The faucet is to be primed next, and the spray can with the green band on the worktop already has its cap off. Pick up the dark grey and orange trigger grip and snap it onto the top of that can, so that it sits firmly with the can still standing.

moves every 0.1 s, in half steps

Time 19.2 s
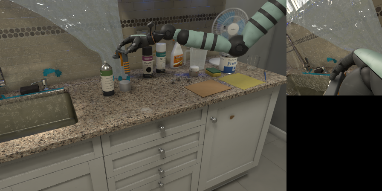C526 R471561501425550456444490582061t515508624i523570625m505598625r488543556l472540551e607557487

R442500472501502497500t501516499i501508501m500480499
R447502476503502497500t501514499i501507500m500481499
R454502478501502497500t501522498i500500499m500475497
R467504484t502534495i500492499m500470496r500500501l500500501
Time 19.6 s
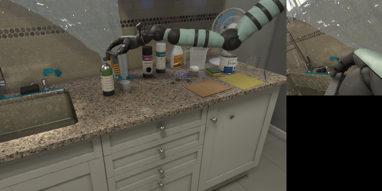C526 R460562496426552457445490583065t515506624i523576625m505596625r488543556l472540551e597549484

R480504490502502499500t502537493i499490499m500469495
R490502497t502537493m500468495
Rm500469495
Rt502532495i500501500m500473497r500500499l500500499
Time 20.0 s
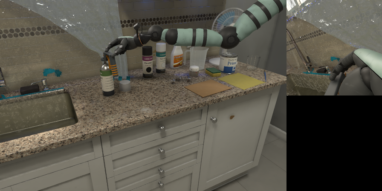C526 R458562495426552458446489583060t515508624i522568624m505597625r488543556l472540551e594546483

Rt501527497i501504501m500475498
Rt500519498i501508501m500479498
R502506499498500501500t500515499i501509501m500480499
R502510499497498503500t500514499m500481499
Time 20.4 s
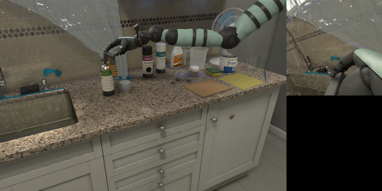C526 R459562495426552458446490583064t515507624i523576625m505597626r488543556l472540550e594547483

R502516499497498503500t501521498i500499500m500475497
R500518500t502533495i499492499m500470495r500500501l500500501
R500516500t502537494i499490499m500469495
R501512502t502537493m500468495
